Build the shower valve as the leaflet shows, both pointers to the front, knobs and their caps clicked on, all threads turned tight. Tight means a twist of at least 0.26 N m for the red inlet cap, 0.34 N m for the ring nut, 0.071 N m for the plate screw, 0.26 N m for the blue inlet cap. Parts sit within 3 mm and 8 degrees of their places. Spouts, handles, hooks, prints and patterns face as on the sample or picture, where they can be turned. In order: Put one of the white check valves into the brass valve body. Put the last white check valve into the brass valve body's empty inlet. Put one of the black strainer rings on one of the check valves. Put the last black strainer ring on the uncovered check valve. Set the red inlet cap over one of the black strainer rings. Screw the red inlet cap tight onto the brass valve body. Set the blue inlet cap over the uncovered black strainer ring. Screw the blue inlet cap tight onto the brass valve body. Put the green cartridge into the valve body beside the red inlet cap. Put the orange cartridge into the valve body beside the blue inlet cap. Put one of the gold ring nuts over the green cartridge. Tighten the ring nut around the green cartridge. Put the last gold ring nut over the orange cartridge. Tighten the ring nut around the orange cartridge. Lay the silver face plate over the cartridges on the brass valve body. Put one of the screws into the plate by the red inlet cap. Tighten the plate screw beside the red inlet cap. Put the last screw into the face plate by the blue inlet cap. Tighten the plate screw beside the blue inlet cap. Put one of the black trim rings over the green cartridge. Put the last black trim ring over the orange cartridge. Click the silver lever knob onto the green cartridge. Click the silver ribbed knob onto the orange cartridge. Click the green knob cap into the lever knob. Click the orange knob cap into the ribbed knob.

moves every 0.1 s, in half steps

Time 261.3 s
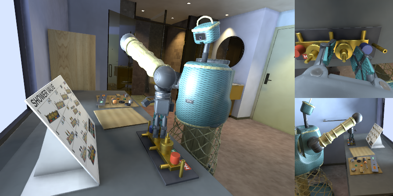C514 R516567393501600500489500599055e468473496

R502500499500396500500e474540501
R502500499498396501500
R500500500497396499500e478538504
R501500502500398500500
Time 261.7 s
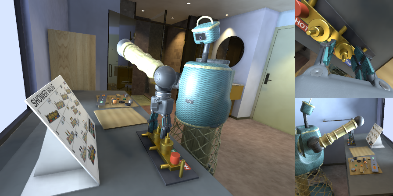C514 R516567393500600499421501562055e463482496

R500500500500428500500e488526499
R502498499500470500500
hold
hold
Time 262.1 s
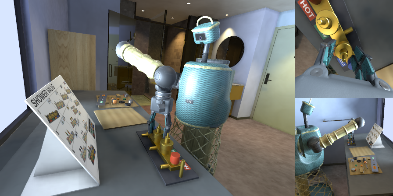C514 R516567393500600499409500542055e462485496

R500502500500544500488
R500502500500590500500e513472500
R500498500500604500500
R500498500502606499500e521464498
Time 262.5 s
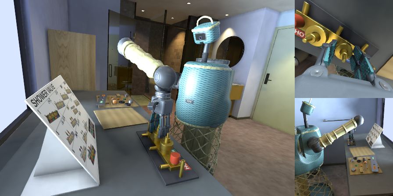C514 R516568392501600499452501588049e464480496

R500498500503606501500
R500498500501606502492e526460499
R500498500501606502500
R500500500503604501500e531458496
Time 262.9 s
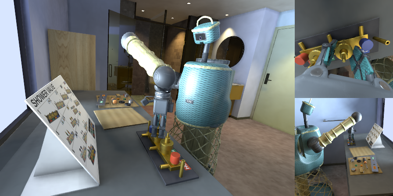C514 R516568393501600499531501595049e470471496

R500500500503606501500
R500500500503608501500e539456494
R498500501503610501500
R498500501503610501500e548454493
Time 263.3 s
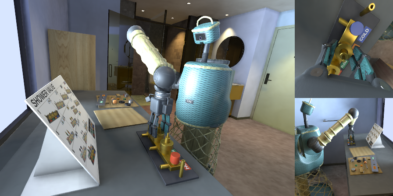C514 R517567393501600498591499542049e478461496

R498500501503592501500
R497500499503560501500
R497500499502542499500
R500500500500498500500
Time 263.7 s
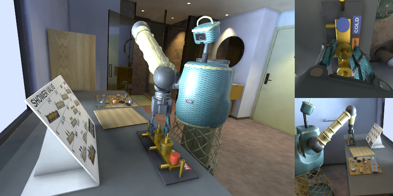C514 R517567392502600499600499502049e485454494

hold
hold
hold
hold
R498500501501506502490
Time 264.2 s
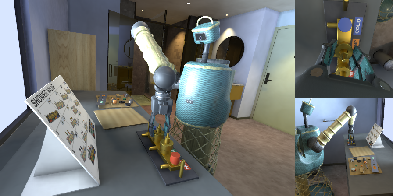C514 R517567392501600499600499508049e485455495

R496500500501514502500
R496500500501514502500
hold
hold
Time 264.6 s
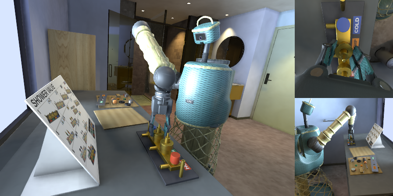C514 R517567392501600499600499502049e486454494

hold
hold
R500500500500500500500
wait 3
R500500500500500500510
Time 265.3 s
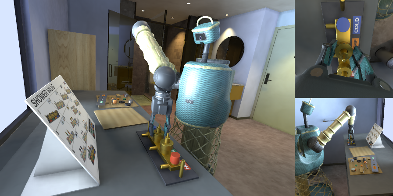C514 R517567392501600499600499502049e486454494

R500500500500500500506
hold
hold
hold
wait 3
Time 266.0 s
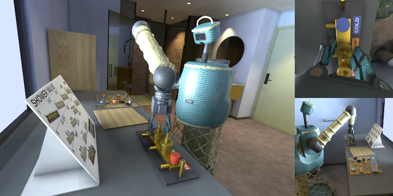C514 R517567392501600499600499502055e486454494

hold
R502500499499502503500
hold
hold
hold
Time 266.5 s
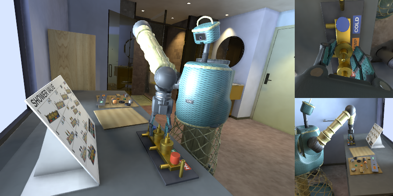C514 R517567392500600499600500501055e487453494

R498482501
R496460502
R493438508500498500500
R486424518e491474542
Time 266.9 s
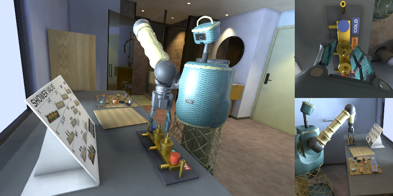C514 R516560393500600499600500502055e487450498

R470416539500498500500e479470566
R454420565e470468585
R438450588502496499500e459474600
R429484601502496499500e450488604
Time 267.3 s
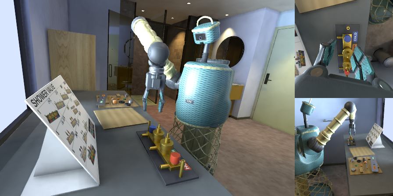C514 R508545404500600498600500503055e481443516

R424506604502496499500e447498606
R423514606e449504607
R425518607500496500500e452510608
R425520607e455516609
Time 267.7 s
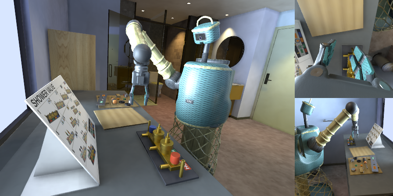C514 R490547430501600498600499507055e469444540

R423520608503498501500e457522609
R423520608503496501500e463526611
R423518606e466530614
R424518605503496501500e471536614
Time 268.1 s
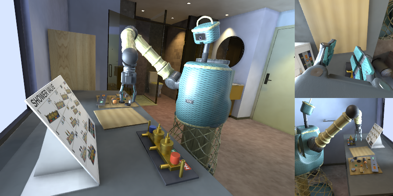C514 R473551453501600498600499509055e460450565

R423518608503496501500e474542617
R423520608e480550619
R423518606501498502500e484554619
R424518605501496502500e490560616
